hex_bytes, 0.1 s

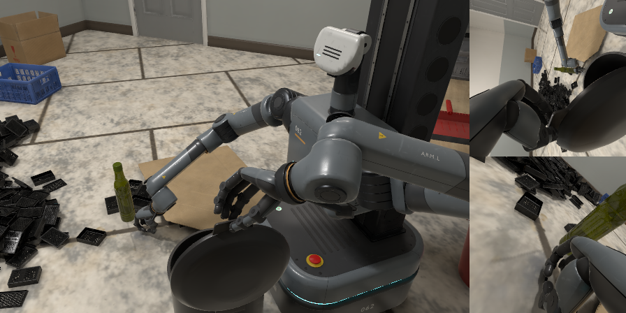R -355 1058 1081, 0 100 0, -87 0 50, 1, tips 17 33 107, 25 55 109, 6 45 65, -13 41 58. L -3 457 497, -63 76 -15, 29 5 -96, 10, tips 17 -34 123, 25 -60 124, 6 -60 124, -14 -60 121. Camera 1075, 0 55 84, 100 0 0

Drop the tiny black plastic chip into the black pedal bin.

8057ED732800800800FFB800800800800800800800800800800800800800800800800800800E5E800800800800800800800800800800800800
